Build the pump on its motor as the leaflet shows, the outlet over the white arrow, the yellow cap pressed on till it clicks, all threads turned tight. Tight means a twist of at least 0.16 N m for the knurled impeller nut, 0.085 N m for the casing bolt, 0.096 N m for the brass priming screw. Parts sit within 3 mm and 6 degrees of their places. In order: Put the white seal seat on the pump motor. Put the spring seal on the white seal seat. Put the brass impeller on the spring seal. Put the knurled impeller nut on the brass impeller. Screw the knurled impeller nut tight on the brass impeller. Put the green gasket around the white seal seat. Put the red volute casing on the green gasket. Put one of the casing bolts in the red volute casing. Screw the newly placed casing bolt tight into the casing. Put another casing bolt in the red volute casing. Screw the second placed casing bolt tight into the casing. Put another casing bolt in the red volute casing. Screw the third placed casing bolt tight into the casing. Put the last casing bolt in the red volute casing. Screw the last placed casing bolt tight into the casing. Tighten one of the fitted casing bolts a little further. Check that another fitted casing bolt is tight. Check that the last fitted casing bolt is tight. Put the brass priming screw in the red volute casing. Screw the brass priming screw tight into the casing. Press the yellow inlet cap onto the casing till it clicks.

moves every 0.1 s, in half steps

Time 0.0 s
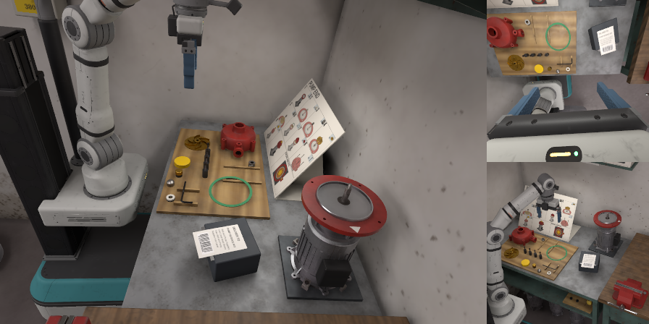C535 R477559416500600500508500400110e408547455

hold
B495500505
B484500518
B472499536
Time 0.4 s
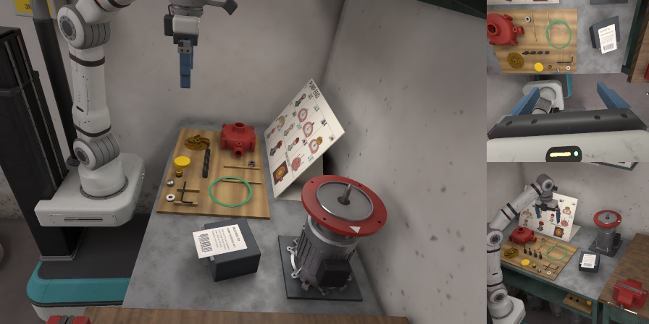C535 R474559417500600500510500401110e405547455

R496498501 B465499548
R502500502 B467499552
B477500544
B490499528
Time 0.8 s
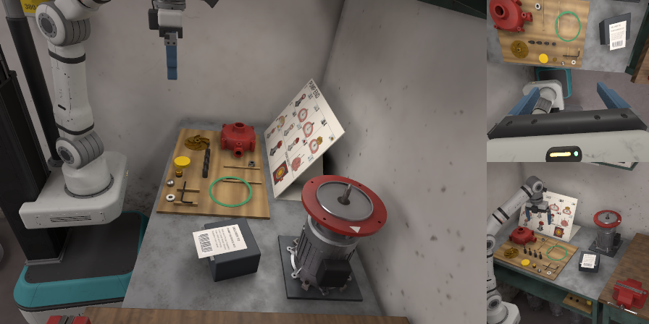C535 R465559426500600500519500402110e393547456

R502502498 B498498515
B499498511
B497498510
B496498509
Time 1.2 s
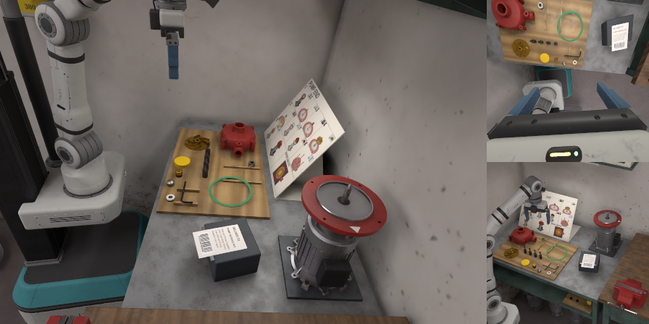C535 R465559427500600500521500402110e391547456

B496498509
B495498509
B494498510
B494498511
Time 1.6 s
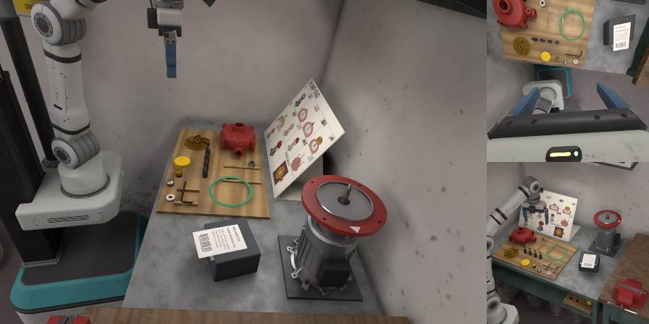C535 R463559429500600500523500403110e389547456

R500500498 B493498512
B492498513
B492499513
B491499513
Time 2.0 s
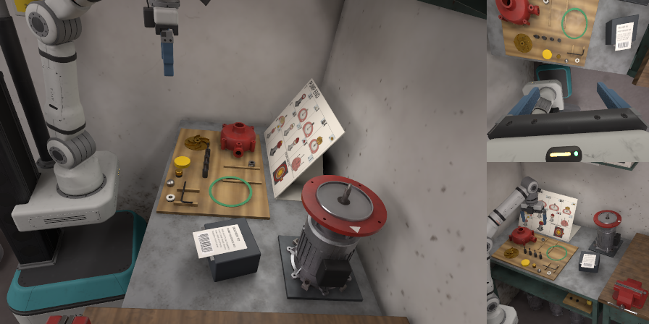C535 R461559430500600500526500403110e386547456

B490499514
B490499514
B490499514
B489499515
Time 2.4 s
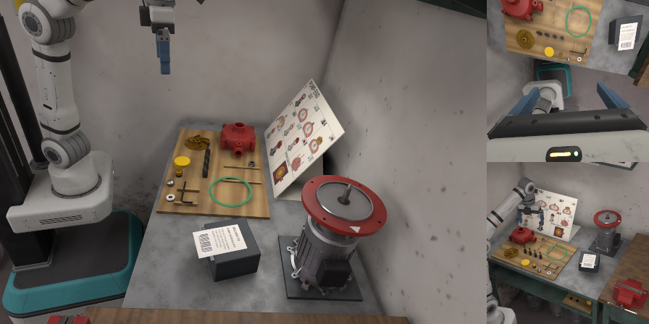C535 R458559433500600500529500404110e382547456

B489499515
B489499515
B489499515
B490499514
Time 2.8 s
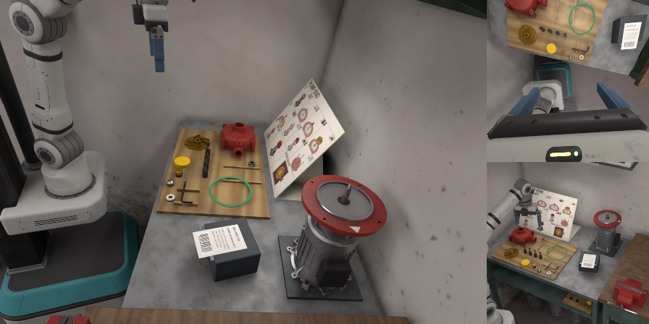C535 R453559435500600500533500406110e377547455

B490499515
B490499515
B490500514
B491500513
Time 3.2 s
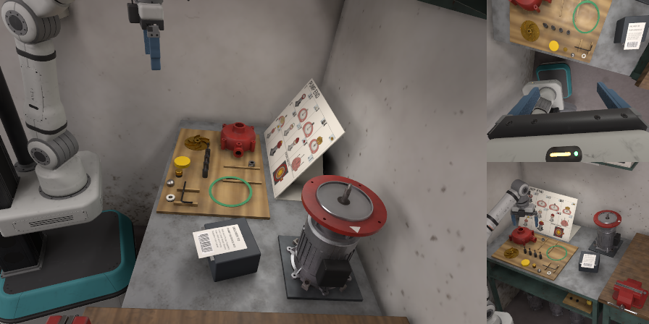C535 R450559437500600500536500407110e373547455

B492500512
B492500512
B492500512
B493500511
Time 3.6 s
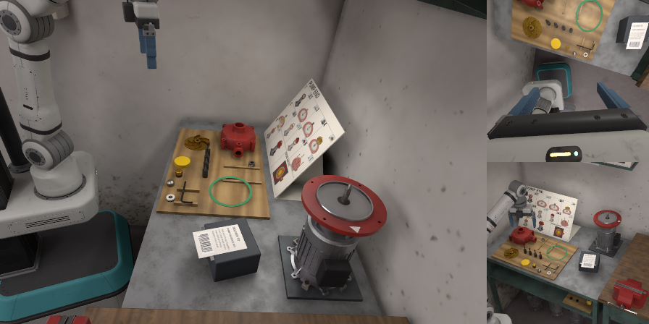C535 R447559439500600500539500408110e370547454

B494500510
B495500509
B496500509
B496500508
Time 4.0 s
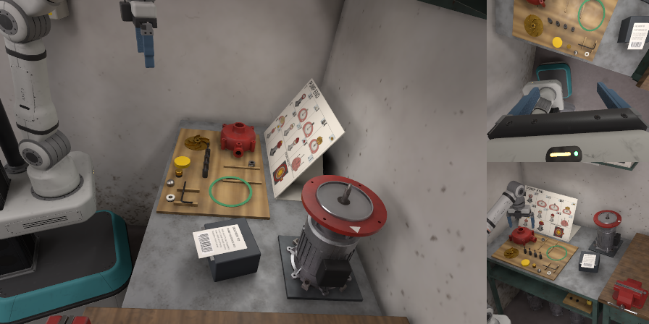C535 R446559440500600500540500409110e368547453

B497500507
B498500505
hold
hold
hold
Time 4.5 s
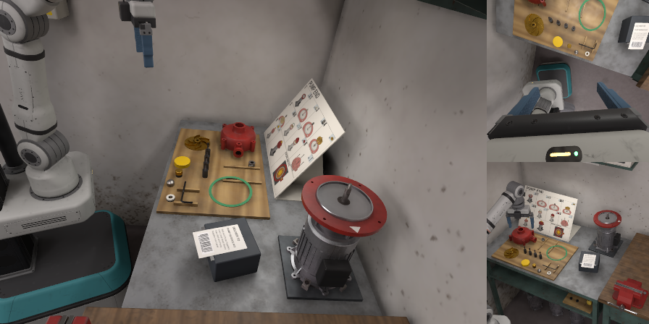C535 R445559440500600500541500409110e367547453

B500500500
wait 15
B500500499
B500500495
B501500488
B502500479
B502500470
B502500462
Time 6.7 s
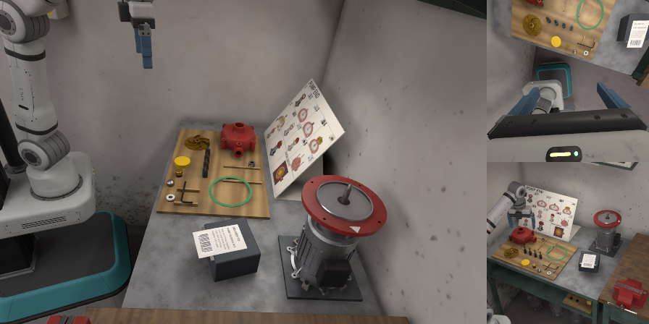C535 R445559437500600500538500408110e367547453

R500500498 B503500455
B504499449
B504499441
B504499435
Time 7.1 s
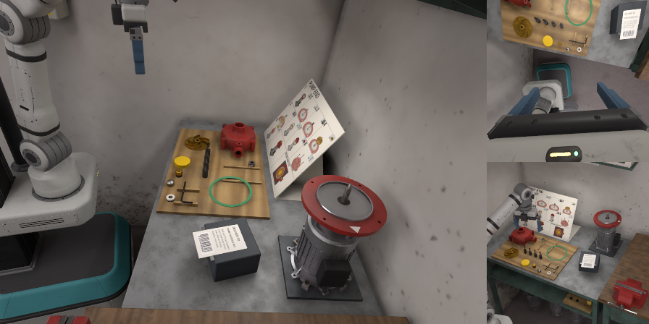C535 R445559427500600500529500404110e369547451

B504498428
R500500498 B504498423
B505498418
B506497411
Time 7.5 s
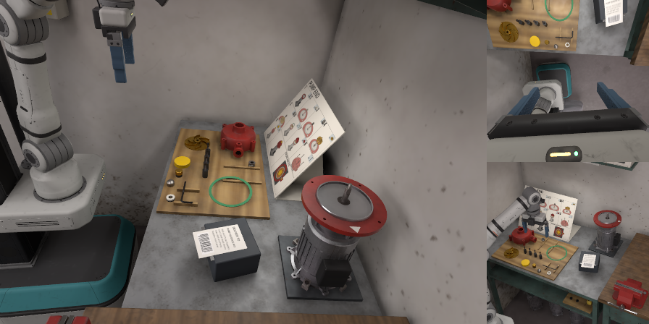C535 R441559412500600500513500401110e371547447

R500502498 B506497406
B506497401
B506496395
R502500498500502500500 B506496392
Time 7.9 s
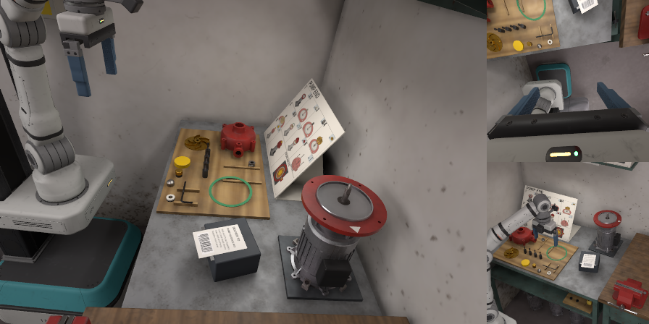C535 R434559392500600500492500400110e372547441

R500500500 B505496392
B507493392
B507493389
B506494386
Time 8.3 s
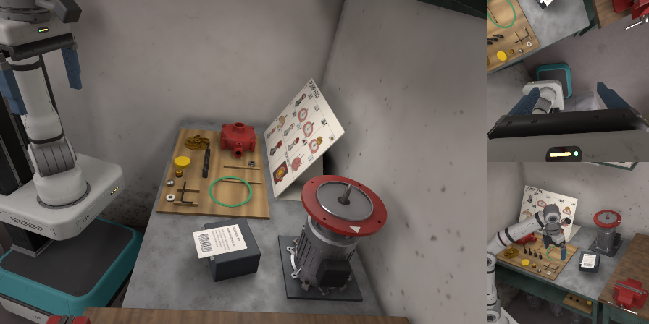C535 R421559372500600501467501406110e372547436

B507490387
B507490387
B508490384
B511487385
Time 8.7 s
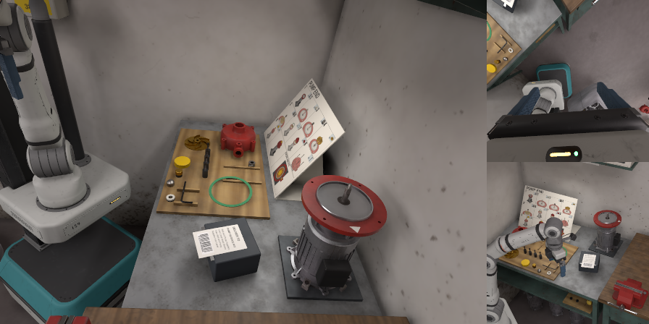C535 R400559357500600500444500417110e370547429

B510489389
B509490392
B512485399
B508490409
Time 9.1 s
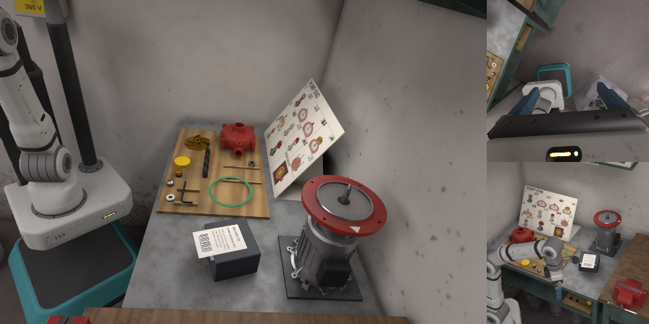C535 R375560341500600501423501436110e367547422

B508489409
B509485416
B506489417
B506486417
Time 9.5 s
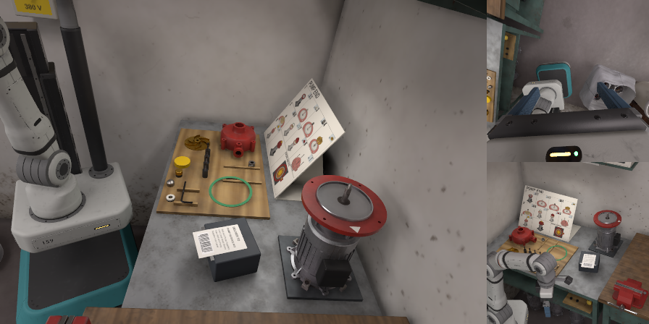C535 R353559340500600500410500456110e364547418

B506484420
R502502498 B502487422
B504484427
B504483434
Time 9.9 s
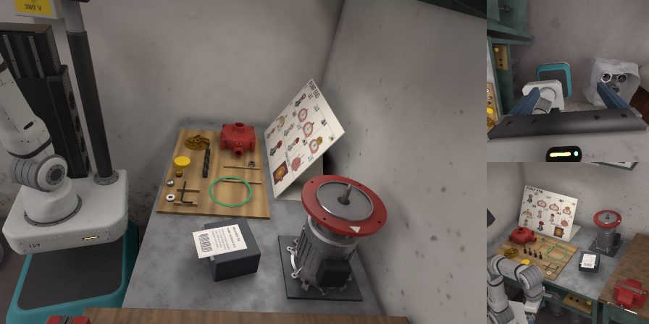C535 R333559338501600500403501475110e359547414

B502484437
B503482445
B501482451
B500482454
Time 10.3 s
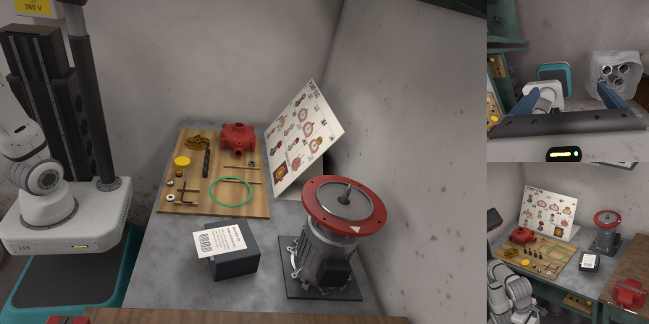C535 R319559342500600500400500490110e356547411

R500500498500498500500 B499481460
B498481463
B499480466
B499480472
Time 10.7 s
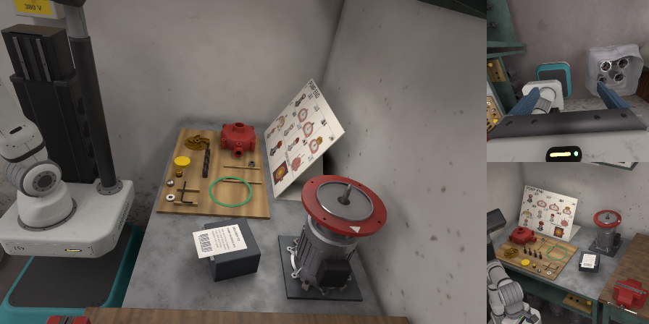C535 R312559344500600500400500498110e354547411

B499480480
B499479486
R500500500 B502479491
B509479494
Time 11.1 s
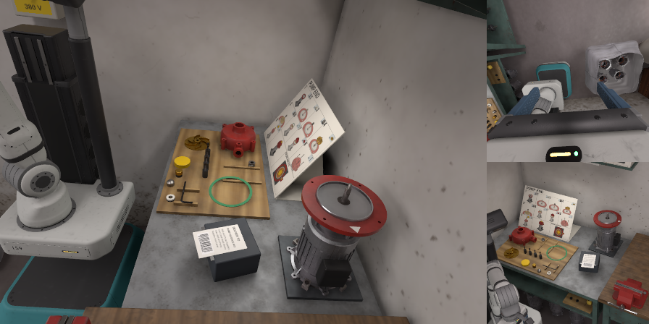C535 R309559346500600500400500501110e354547411

R500500498 B519479499
B529481509
B537482516
B543483517
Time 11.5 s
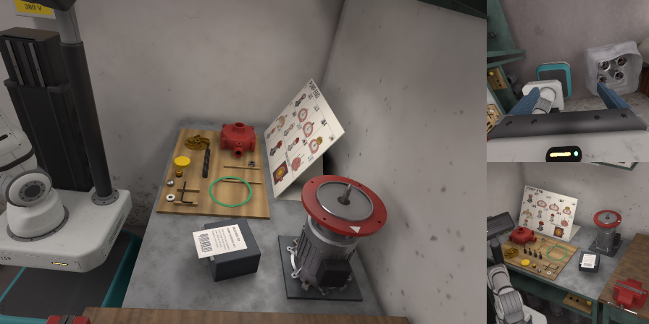C535 R305559336500600500400500504110e352547399

B549484518
B553485518
B554485518
R502500500 B554486518
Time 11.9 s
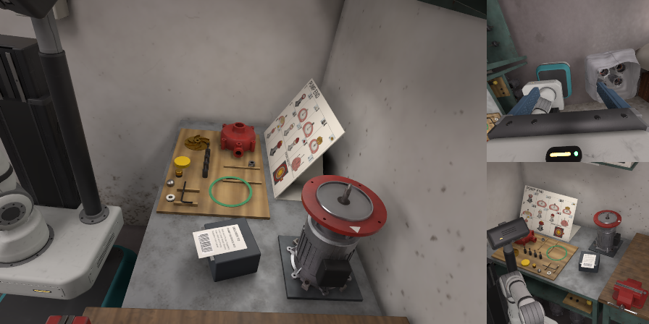C535 R304559314500600500400500505110e351547377

B553487518
B549487518
B543488519
B536488519
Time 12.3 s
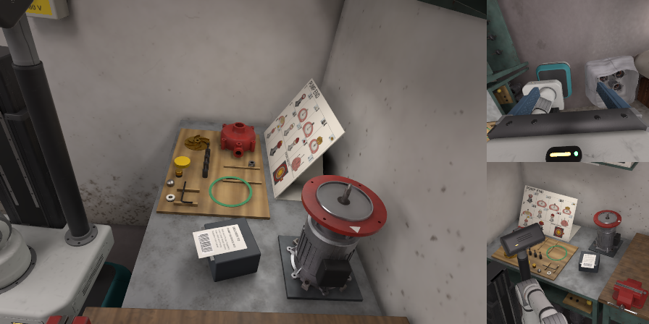C535 R303559293500600500400500505110e350547357

B527489519
B517489519
B508489520
B503489522
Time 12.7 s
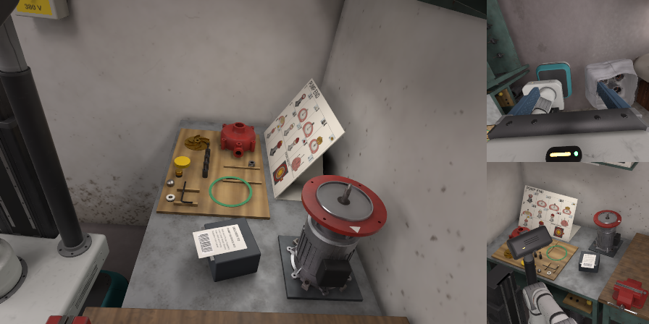C535 R303559285501600500400501504110e350547349

B501489523
B501489528
B501489534
B501490542
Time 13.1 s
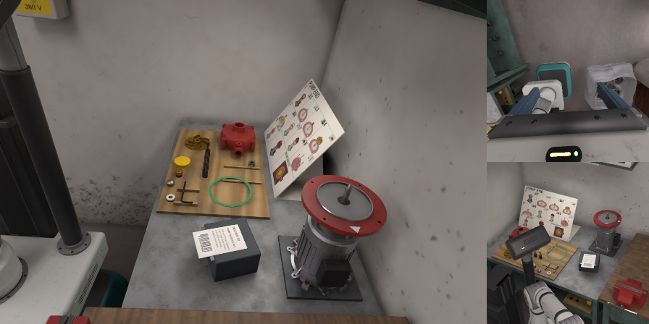C535 R308559282500600500400500499110e351547348

R500500500 B501490550
B502490560
B502490569
R502500498 B502490578
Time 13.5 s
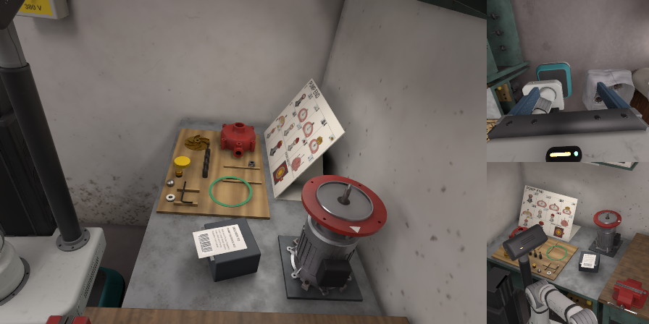C535 R318559277500600500401500488110e354547347

B502491587
B503492596
B503491603
B503492611
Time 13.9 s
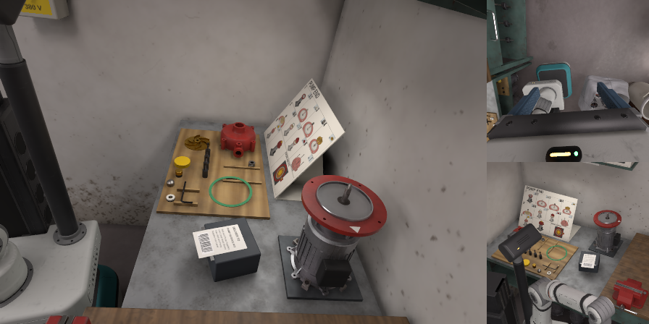C535 R336559270500600500404501471110e359547346

R502500498500498500500 B503492616
B502493621
B503495624
B502494627
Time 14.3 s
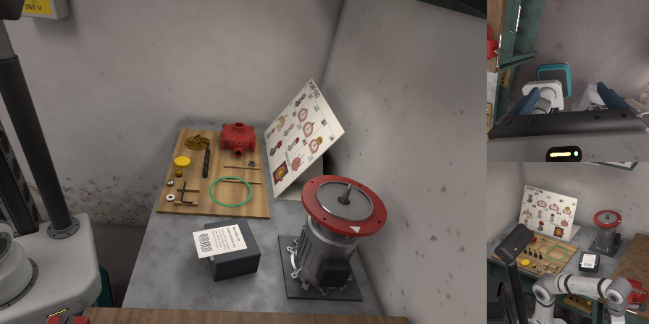C535 R360559267500600500414500449110e365547346

B503497627
R506500501 B503496629
B503497630
B504500628
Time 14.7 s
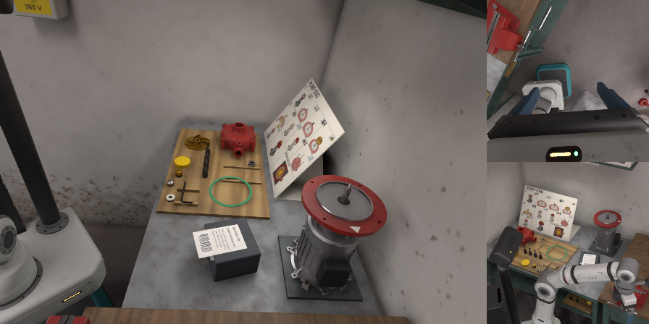C535 R387559270501600500430501429110e372547347

R506502499 B503498625
B503499620
B505502613
B503499610
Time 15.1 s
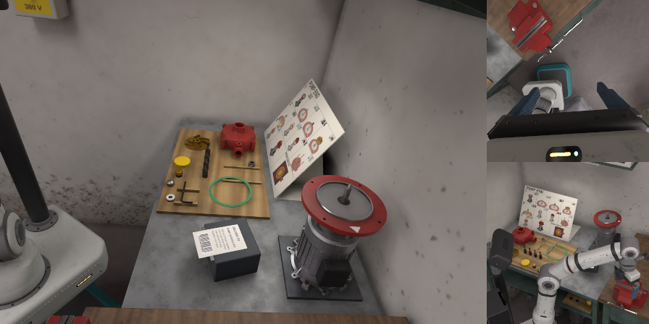C535 R413559279500600500450500413110e377547350

B505502604
B505502599
B503501594
B505504585
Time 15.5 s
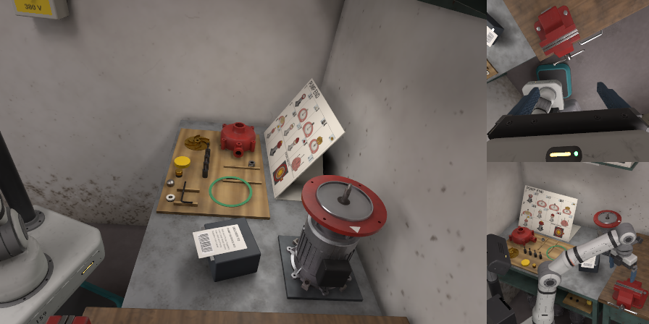C535 R431559292500600501469501405110e382547354

R502500500 B503502578
B502503571
R502500502 B502504563
B501504555
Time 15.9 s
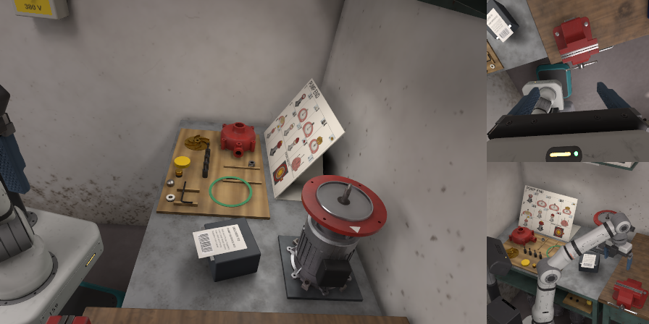C535 R442559302500600500483500401110e385547357

R500500500500502500500 B501505544
B500504535
R498500498 B500505524
hold
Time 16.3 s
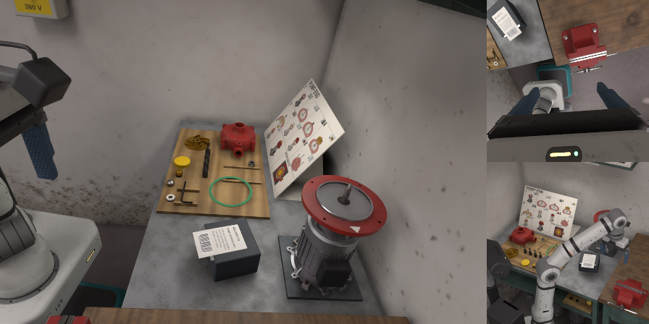C535 R447559308500600500489500401110e387547358

R498500498
hold
hold
hold
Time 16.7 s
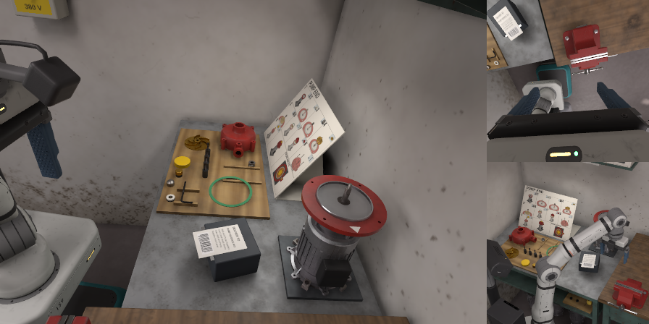C535 R448559308500600500490500400110e387547358

hold
B504500501
B514500502
B525500504
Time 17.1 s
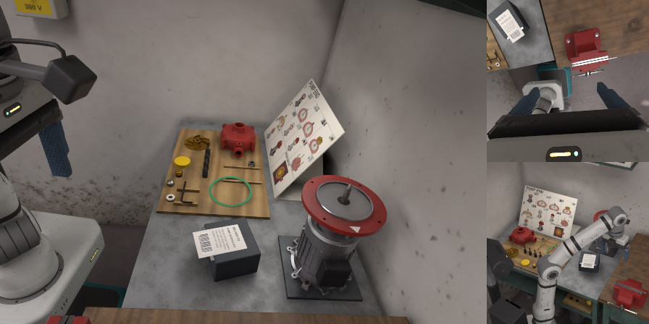C535 R453559309500600500492500400110e390547359

B534500504
B538499503
B536499502
B527499502
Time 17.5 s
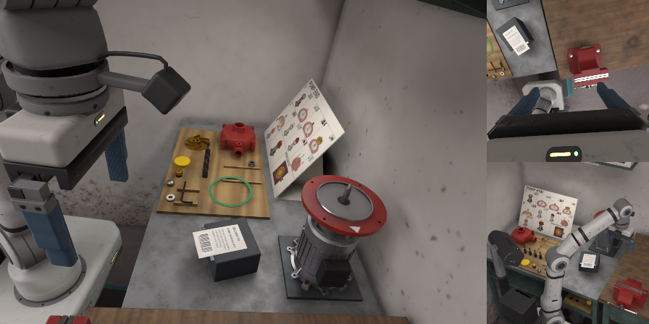C535 R470559309500600500493500400110e405547358

B514499501
hold
hold
hold
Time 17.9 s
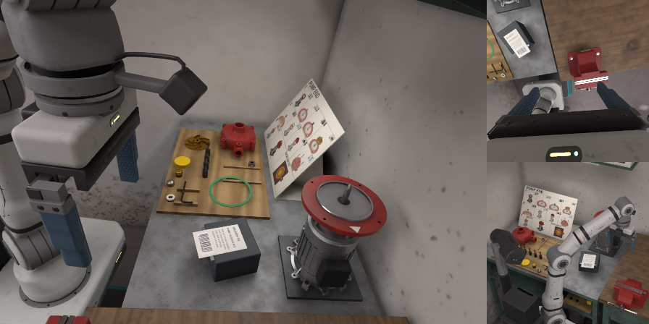C535 R471559309500600500493500400110e409547358

hold
hold
B500500500
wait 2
Re495488505
hold
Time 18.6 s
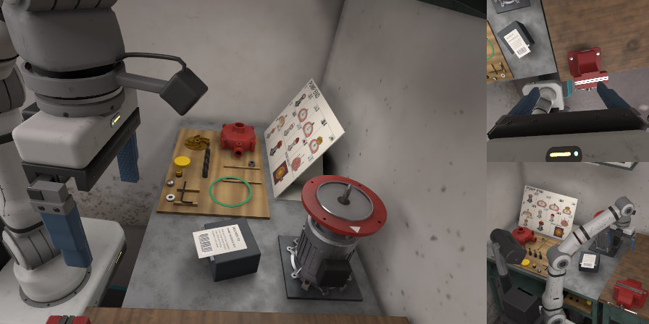C535 R471559309500600500493500400110e408546358

R500502500e491480506
Re490478508
Re488474508
Re488474508
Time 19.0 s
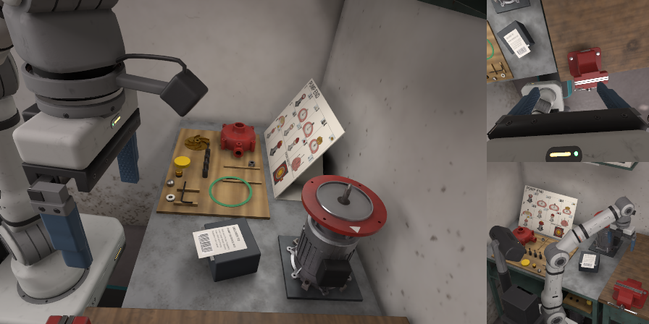C535 R471559309500600501493501400110e406542359

Re488470508
Re488468508
Re488466508
Re488464508
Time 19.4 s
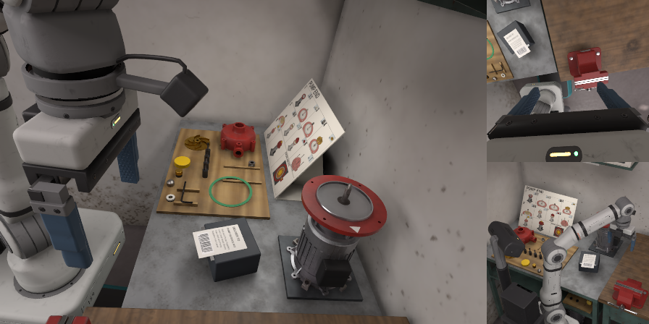C535 R471559309500600501493500400110e404535361

Re488462508
Re490460508
Re490458508
Re490458508
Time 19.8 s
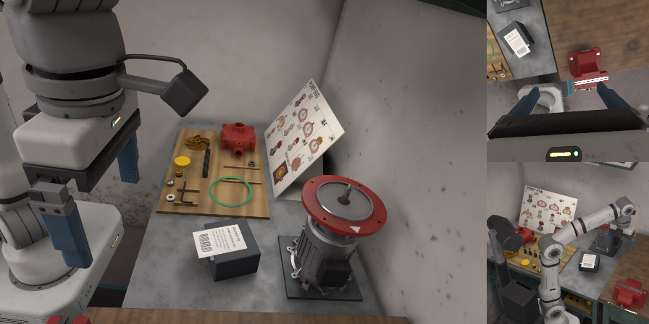C535 R471559309500600501493501400110e402526363

Re491458506
Re493458505
Re493458505
Re495458505
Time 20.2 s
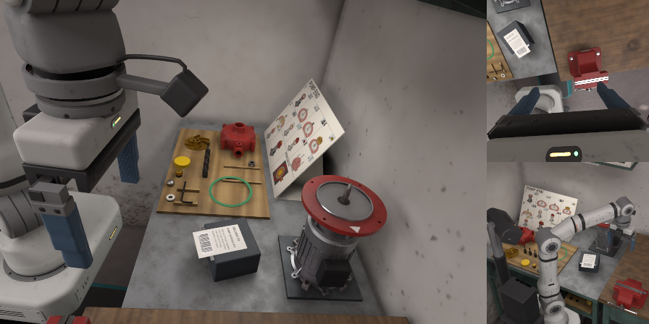C535 R471560309500600501493501400110e400517364

Re495458503
Re495458503
Re498458502
Re498458502
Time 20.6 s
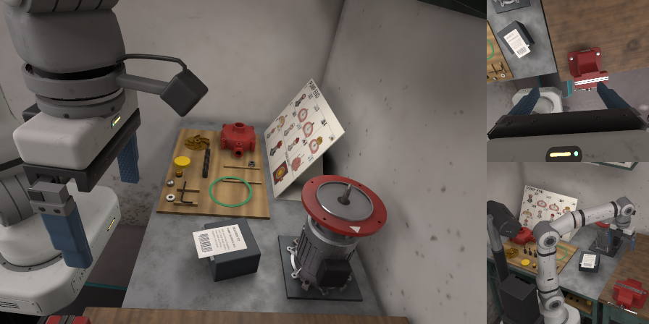C535 R471559309500600501493501400110e399508365

Re498458502
Re500458500
R500498500e500458500
Re502458498
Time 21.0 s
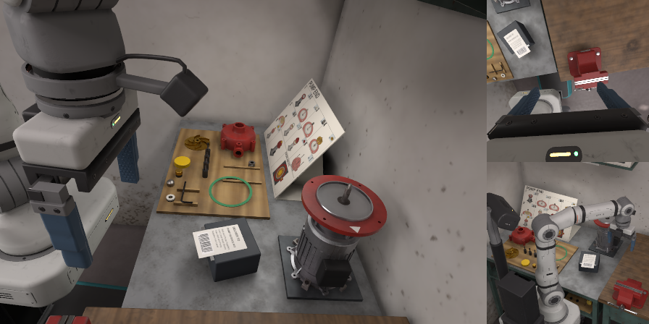C535 R471559309500600501493501400110e399499365

Re502458498
Re502458498
Re503458496
Re505458497
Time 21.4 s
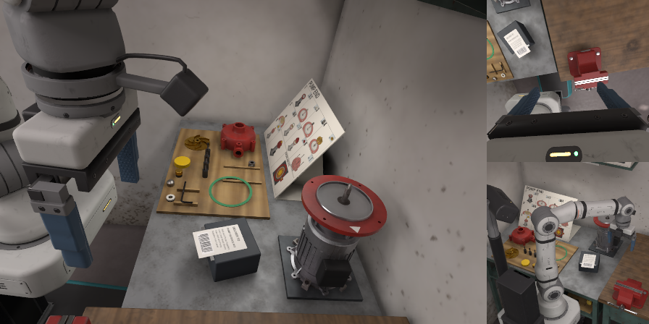C535 R471559309500600501493501400110e399489365

Re505458497
Re505462497
Re505468497
R500498500e505474497
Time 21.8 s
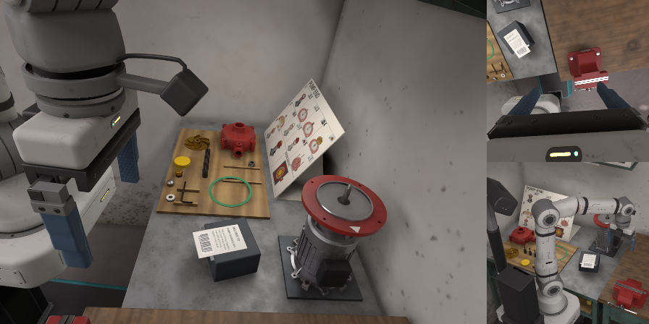C535 R471559309500600501493501400110e400481364

Re505478497
Re505480497
hold
Re502486498
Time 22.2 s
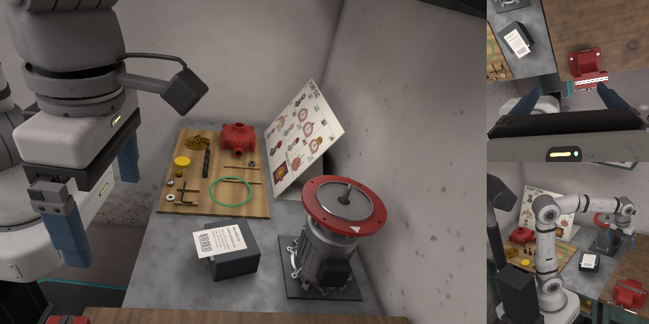C535 R471559309500600500493500400110e401477363

R500498500
hold
Re502496498
hold
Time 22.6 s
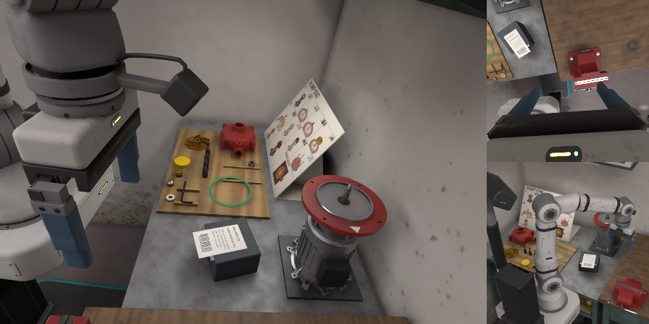C535 R471559309500600500493500400110e402475363

hold
hold
hold
R503508519
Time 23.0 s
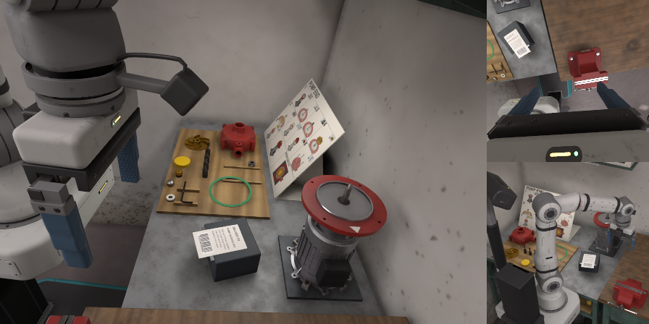C535 R471559309500600500493500400110e402475363

R504520542
R506534564
R509544581
R510546589
